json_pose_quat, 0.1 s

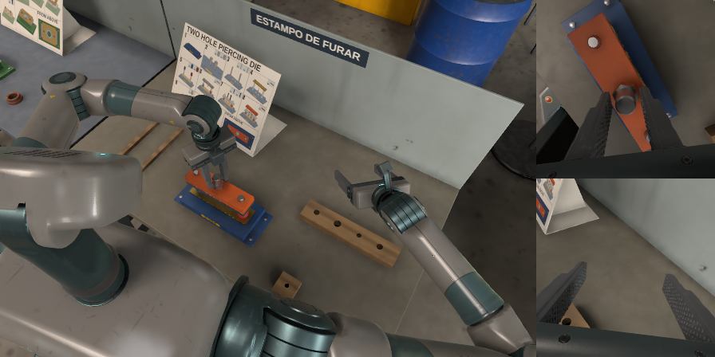R 606 -268 208, 71 42 -57, 51 -86 0, 100. L 482 96 166, 0 0 -100, 82 -57 0, 37. Base. Camera -22 -252 1051, 52 20 -83, 34 -94 -1
{"right": {"position": [0.606, -0.268, 0.208], "rotation": [0.124, -0.855, -0.234, -0.447], "gripper": 0.100}, "left": {"position": [0.482, 0.096, 0.166], "rotation": [0.001, 0.885, 0.465, 0.000], "gripper": 0.037}, "base": [0.000, 0.000, 0.000]}

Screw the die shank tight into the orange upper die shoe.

{"left": {"position": [0.481, 0.095, 0.166], "rotation": [0.001, 0.886, 0.464, 0.000], "gripper": 0.011}}
